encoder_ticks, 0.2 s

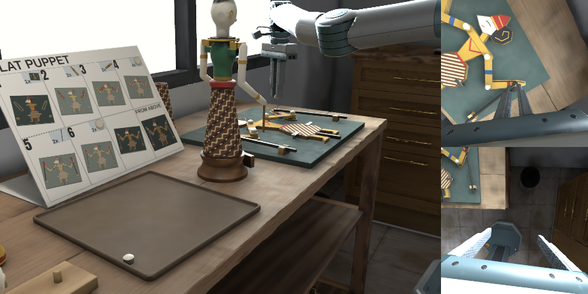R joints 107 33 -79 129 -67 96 -82, 416 -113 286, 0 0 -100, 0 -100 0, 128. L joints 77 22 -68 63 71 -99 110, 763 195 86, 0 0 -100, 96 -29 0, 15. Torso joints 618. Base. Camera -22 1418 365, 61 -73 -31, -76 -64 0
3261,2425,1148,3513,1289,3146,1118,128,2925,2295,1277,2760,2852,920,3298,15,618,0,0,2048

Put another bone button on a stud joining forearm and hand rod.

3261,2425,1148,3513,1289,3146,1118,128,2923,2295,1277,2759,2852,922,3297,0,618,0,0,2048
